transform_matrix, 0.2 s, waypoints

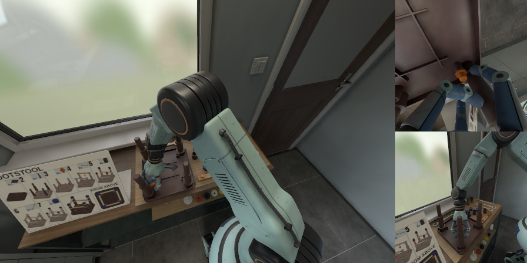R 347 319 74, -26 27 -93, -65 66 38, 41, tips 0 29 102, 25 14 147, -25 14 147. Base. Camera 44 187 743, 63 -19 -75, -29 -96 0
matrix: -0.717 -0.646 -0.262 0.347 -0.697 0.663 0.273 0.319 -0.002 0.378 -0.926 0.074; gripper: 0.041; thumb: 0.000 0.029 0.102; index: 0.025 0.014 0.147; middle: -0.025 0.014 0.147
base: 0.000 0.000 0.000

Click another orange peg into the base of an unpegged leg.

matrix: -0.721 -0.643 -0.260 0.350 -0.693 0.671 0.263 0.313 0.006 0.370 -0.929 0.097
